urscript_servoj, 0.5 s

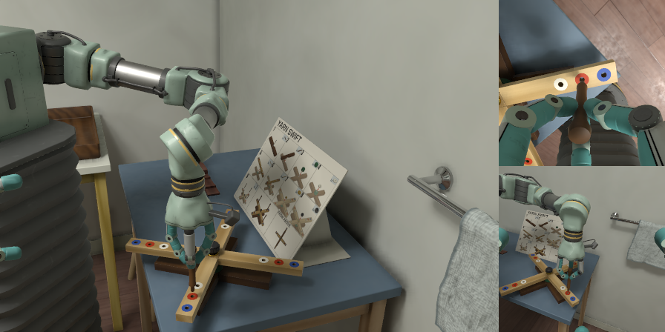R joints 14 29 27 134 -105 96 -118, 390 -200 1168, 43 90 -7, 82 -42 -39, 142, tips 0 -82 147, 71 41 147, -71 41 147. L joints 80 23 -89 95 -134 106 -20, 502 77 932, 1 0 -100, 53 -85 0, 6, tips 0 11 145, 11 -7 146, -8 -6 146. Torso joints 419. Base. Camera 929 -554 1477, -40 82 -42, 89 45 2
servoj([0.2399, 0.5097, 0.4763, 2.3385, -1.8351, 1.6720, -2.0681]) # right
rq_move(0) # right
set_thumb([0.000, -0.082, 0.147]) # right
set_index([0.071, 0.041, 0.147]) # right
set_middle([-0.071, 0.041, 0.147]) # right
servoj([1.3978, 0.4066, -1.5506, 1.6646, -2.3323, 1.8567, -0.3435]) # left
rq_move(244) # left
set_thumb([0.000, 0.011, 0.145]) # left
set_index([0.011, -0.007, 0.146]) # left
set_middle([-0.008, -0.006, 0.146]) # left
set_torso([0.419])
set_base([0.000, 0.000, 0.0000])

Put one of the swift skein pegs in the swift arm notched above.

servoj([1.3841, 0.4000, -1.5640, 1.6626, -2.3507, 1.8466, -0.3308]) # left
rq_move(216) # left
set_thumb([0.001, -0.010, 0.131]) # left
set_index([-0.020, 0.010, 0.120]) # left
set_middle([0.021, 0.010, 0.122]) # left
set_base([0.000, 0.000, -0.0004])
